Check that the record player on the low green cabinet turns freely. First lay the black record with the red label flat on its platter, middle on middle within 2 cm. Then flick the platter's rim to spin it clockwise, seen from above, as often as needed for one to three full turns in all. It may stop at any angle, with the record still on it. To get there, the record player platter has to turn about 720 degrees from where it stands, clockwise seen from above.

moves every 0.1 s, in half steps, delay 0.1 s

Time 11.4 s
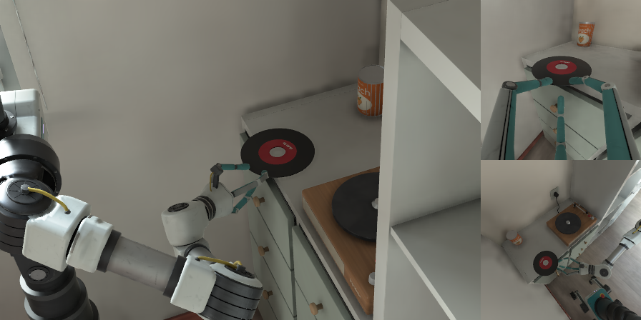C541 R481829609552531580564547440041t500473700i523513700m476514699e471773474

R523498532t500504499i495497499m505497499
R519498529t500498501i503502501m498501501
R513498524m498501501
R508498517
hold
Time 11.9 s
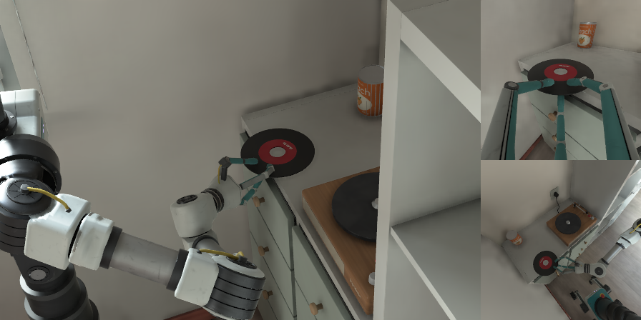C541 R486828615552531580564547440034t500476699i520512699m480511699e472773478

hold
Rt500503500i498499500m503498500
Rt500505500i496498500m505497500
Rt500505500
Rt500505500i496498500m505497500
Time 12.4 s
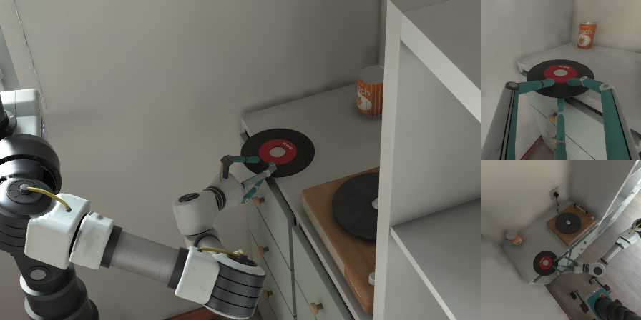C541 R486829616552531580564547440030t500478700i519511699m482510700e472773479

Rt500505500i497498500m505497500
Rt500505500i497498500m505497500
Rt500505500i497498500m505497500
Rt500505500i497498500m505497500
Rt500505500i497498500m505497500
